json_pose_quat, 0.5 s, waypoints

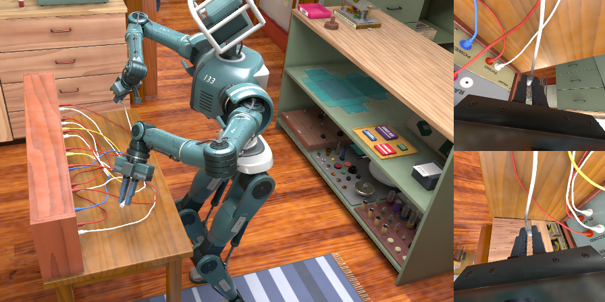R 375 -281 1009, 27 -51 -82, 88 47 0, 11. L 458 310 1005, 39 42 -82, -74 68 0, 11. Base. Camera 606 1405 1979, -32 -75 -58, -94 34 7
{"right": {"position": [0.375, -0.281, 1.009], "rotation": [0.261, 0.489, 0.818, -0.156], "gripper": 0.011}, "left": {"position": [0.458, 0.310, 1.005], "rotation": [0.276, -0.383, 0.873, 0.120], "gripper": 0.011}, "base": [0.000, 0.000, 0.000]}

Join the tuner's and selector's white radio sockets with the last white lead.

{"right": {"position": [0.447, -0.126, 1.033], "rotation": [0.285, 0.298, 0.906, -0.092], "gripper": 0.000}, "left": {"position": [0.502, 0.290, 1.032], "rotation": [0.295, -0.199, 0.933, 0.059], "gripper": 0.000}}
